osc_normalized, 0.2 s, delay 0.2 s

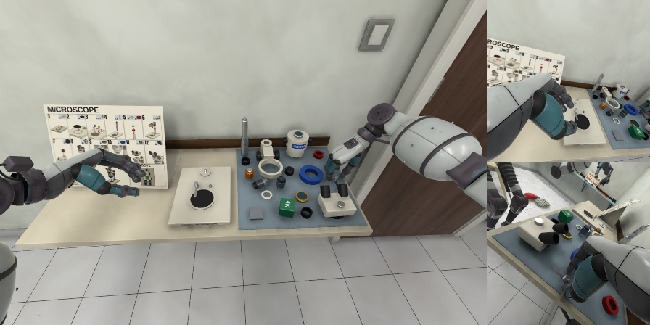R 770 -392 766, 0 0 -100, -17 98 0, 17, tips 22 32 153, 23 84 155, 9 55 93. L 594 253 960, 11 -70 -70, -99 -15 0, 32, tips 21 -32 153, 33 -84 155, 9 -84 154. Base. Head -3 43. Camera 232 -4 1351, 73 -4 -68, -5 -100 0

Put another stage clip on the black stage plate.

[0.000, 0.000, 0.000, 0.000, 0.000, 0.000, 0.83, -0.006, 0.035, 0.000, 0.000, -0.037, 0.000, 0.000, 0.000, 0.000, 0.000, 0.000, 0.000, 0.000, 0.000, 0.000, 0.46, 0.000, 0.000, 0.000, 0.000, 0.000, 0.000, 0.000, 0.000, 0.000, 0.000, 0.000, 0.000, 0.000, 0.000]
